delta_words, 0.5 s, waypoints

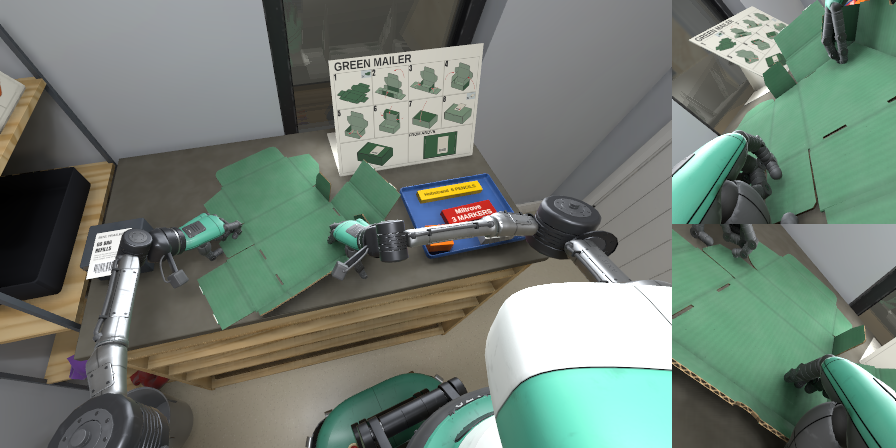R 29 661 343, 1 100 -1, -60 1 80, 96, tips 14 -19 119, 21 104 125, 3 107 125, -12 107 121, -28 103 103. L -262 675 380, 19 96 20, -67 28 -69, 22, tips 16 -20 107, 17 -70 108, 6 -44 74, -10 -40 66, -22 -39 60. Base. Camera 679, 1 84 55, 100 -1 0

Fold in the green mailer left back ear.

R right 1 down 10 tipnear 2 tipright 1 close 1t501503501i501501500m502489502r500500500l500501499 L right 4 down 3 away 4 tipaway 1 tipright 2 close 14t502495498i500500500m500500500r500500500l500500500 B500500500
